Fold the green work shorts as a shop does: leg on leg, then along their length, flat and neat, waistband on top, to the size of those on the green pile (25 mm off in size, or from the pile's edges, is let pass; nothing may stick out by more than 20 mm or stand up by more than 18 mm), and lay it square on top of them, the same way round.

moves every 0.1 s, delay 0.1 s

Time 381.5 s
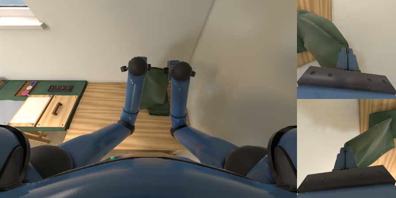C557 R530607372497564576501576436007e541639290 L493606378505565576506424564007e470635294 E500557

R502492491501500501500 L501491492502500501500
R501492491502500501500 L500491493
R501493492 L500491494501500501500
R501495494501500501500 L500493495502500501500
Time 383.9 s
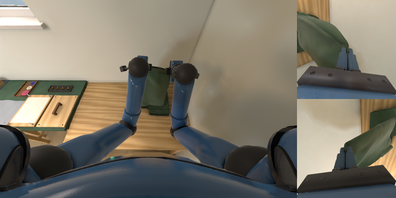C557 R530602367495562578499578438007e541639290 L493601374505562578508422562007e471634293 E500557

hold
hold
hold
hold
hold
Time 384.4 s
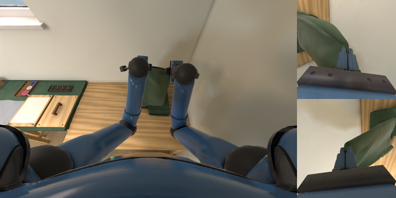C557 R530602367495562578499578438007e541639290 L493601374505562578508422562007e471634293 E500557

hold
hold
hold
hold
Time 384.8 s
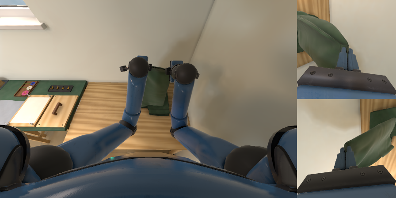C557 R530602367495562578499578438007e541639290 L493601374505562578508422562007e471634293 E500557

hold
hold
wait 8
R502499499501500501500 L501497499501500501500
R503498498501500502500 L502495498501500502500
